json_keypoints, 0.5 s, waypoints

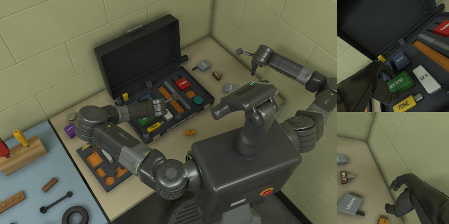R 502 -399 143, -1 0 -100, 77 -64 0, 44, tips 15 17 124, 24 76 125, 7 76 125, -10 40 66, -21 39 59. L 476 155 64, 1 0 -100, -97 -25 -1, 35, tips 15 -20 124, 24 -70 125, 6 -70 126, -10 -42 56, -22 -42 51. Base. Camera -319 355 1268, 53 -20 -82, -35 -94 0
{"right": {"points": [502.9, -398.1, 263.5, 477.6, -378.1, 143.5, 526.5, -419.2, 143.4], "thumb": [15.1, 17.4, 124.4], "index": [23.6, 76.1, 125.3], "middle": [6.6, 76.4, 125.1], "ring": [-9.7, 39.9, 65.8], "little": [-21.1, 39.2, 59.2]}, "left": {"points": [475.8, 154.1, 183.8, 450.0, 147.8, 63.6, 502.9, 161.4, 63.9], "thumb": [15.1, -20.1, 124.5], "index": [23.8, -69.9, 125.4], "middle": [6.0, -69.7, 126.1], "ring": [-10.0, -42.5, 56.0], "little": [-21.8, -41.8, 50.9]}, "base": [0.0, 0.0, 0.000]}

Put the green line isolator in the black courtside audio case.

{"right": {"points": [502.9, -398.1, 263.5, 477.8, -378.2, 143.6, 526.3, -418.9, 143.4], "thumb": [15.3, 17.4, 124.5], "middle": [6.6, 76.5, 125.4], "ring": [-9.8, 39.8, 65.5], "little": [-20.9, 39.1, 59.3]}, "left": {"points": [475.6, 152.3, 171.7, 457.0, 147.9, 51.6, 495.6, 157.8, 51.8], "thumb": [16.3, -41.1, 119.3], "index": [22.8, -60.6, 122.6], "middle": [5.6, -58.1, 122.3], "ring": [-10.5, -42.0, 56.6], "little": [-21.1, -41.0, 51.6]}}
